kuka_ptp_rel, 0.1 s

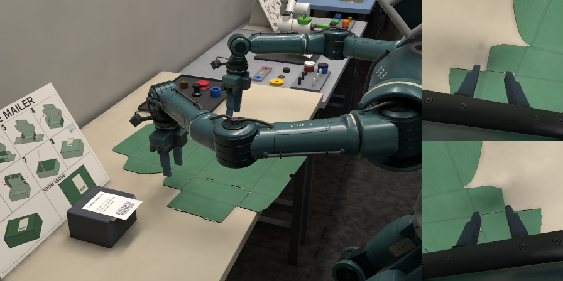R joints 83 29 -82 64 87 -87 34, 591 -189 73, 2 12 -99, 0 -99 -12, 44. L joints 83 29 -84 63 89 -86 33, 587 189 66, -1 -11 -99, -2 -99 11, 44. Torso joints 334. Base. Camera -44 1186 752, 41 -79 -46, -89 -46 -1

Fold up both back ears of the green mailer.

R: PTP_REL {A1 -0.24, A2 -0.14, A3 -0.04, A4 -0.18, A5 -0.15, A6 0.25, A7 -0.06}
L: PTP_REL {A1 -0.16, A2 -0.08, A3 -0.01, A4 -0.20, A5 -0.08, A6 0.17, A7 -0.13}
